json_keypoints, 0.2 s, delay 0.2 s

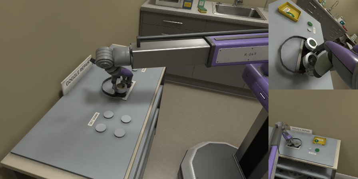R 736 -22 901, 0 0 -100, -61 -79 0, 52, tips 15 14 122, 24 80 123, 6 81 123, -8 30 72, -17 31 63. Base. Camera 686 752 1467, -2 -80 -60, -100 -2 5
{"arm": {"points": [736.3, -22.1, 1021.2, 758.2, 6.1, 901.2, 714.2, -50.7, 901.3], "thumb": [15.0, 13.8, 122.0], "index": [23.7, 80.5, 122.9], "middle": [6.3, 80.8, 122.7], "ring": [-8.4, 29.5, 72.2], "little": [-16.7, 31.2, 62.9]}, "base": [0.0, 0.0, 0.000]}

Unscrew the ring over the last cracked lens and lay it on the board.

{"arm": {"points": [736.0, -22.3, 1021.3, 736.1, 6.2, 901.3, 736.0, -50.9, 901.3], "thumb": [17.1, 43.9, 113.8], "index": [22.0, 63.1, 120.8], "middle": [6.3, 63.5, 118.7], "ring": [-8.3, 27.9, 66.2], "little": [-15.7, 30.6, 58.9]}}
